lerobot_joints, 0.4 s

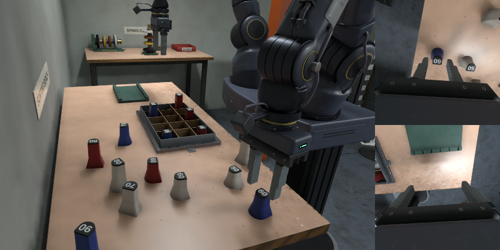R joints 8 6 -20 111 -19 56 -17, 341 -401 182, 0 0 -100, -1 -100 0, 110. L joints 5 24 -27 118 -14 32 -4, 354 365 66, 0 0 -100, 22 -98 0, 42. Torso joints 436. Base. Camera 643 700 364, -34 -85 -41, -93 35 5
{"right_j1.pos": 8.3, "right_j2.pos": 5.7, "right_j3.pos": -19.6, "right_j4.pos": 110.9, "right_j5.pos": -19.2, "right_j6.pos": 55.5, "right_j7.pos": -17.5, "right_grip.pos": 100, "left_j1.pos": 4.5, "left_j2.pos": 23.7, "left_j3.pos": -26.5, "left_j4.pos": 117.7, "left_j5.pos": -13.7, "left_j6.pos": 31.9, "left_j7.pos": -4.4, "left_grip.pos": 38, "t1.pos": 436.3, "forward.pos": 0.0, "left.pos": 0.0, "turn_left.pos": 0.0}

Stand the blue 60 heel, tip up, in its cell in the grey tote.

{"right_j1.pos": 8.2, "right_j2.pos": 5.7, "right_j3.pos": -19.6, "right_j4.pos": 110.8, "right_j5.pos": -19.2, "right_j6.pos": 55.6, "right_j7.pos": -17.5, "right_grip.pos": 100, "left_j1.pos": 6.3, "left_j2.pos": 27.0, "left_j3.pos": -25.7, "left_j4.pos": 118.0, "left_j5.pos": -12.9, "left_j6.pos": 28.1, "left_j7.pos": -5.0, "left_grip.pos": 2, "t1.pos": 436.3, "forward.pos": 0.0, "left.pos": 0.0, "turn_left.pos": 0.0}
